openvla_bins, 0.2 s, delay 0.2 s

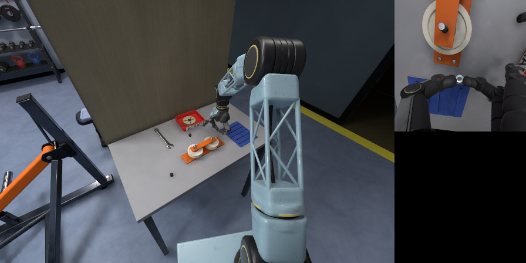R 137 -6 1074, 0 73 69, -67 -51 54, 11, tips 0 -20 158, 30 106 171, 0 15 160, -30 100 173. Camera 788, 0 -73 -69

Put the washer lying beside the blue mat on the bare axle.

114 131 101 128 135 135 0 128 128 128 128 124 131 128 128 128 128 128 128
